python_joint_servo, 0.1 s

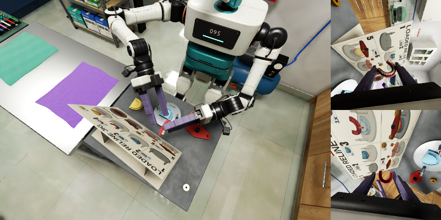R joints 96 42 -82 100 -94 51 149, 594 -44 200, 51 58 -63, -83 14 -54, 76. L joints 34 6 -15 107 -136 65 82, 611 5 176, 66 -71 -25, 27 -8 96, 69. Torso joints 331. Base. Camera 796 86 736, -40 -21 -89, -46 89 0
right.servo_j([1.674, 0.736, -1.427, 1.744, -1.634, 0.898, 2.592])
right.gripper.move(0.076)
left.servo_j([0.597, 0.112, -0.265, 1.870, -2.370, 1.131, 1.427])
left.gripper.move(0.069)
torso.move(0.331)
base.move(0.000, 0.000, 0.000)

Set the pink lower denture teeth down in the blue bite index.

right.servo_j([1.669, 0.728, -1.431, 1.740, -1.647, 0.890, 2.597])
left.servo_j([0.598, 0.113, -0.266, 1.869, -2.368, 1.130, 1.425])
left.gripper.move(0.059)
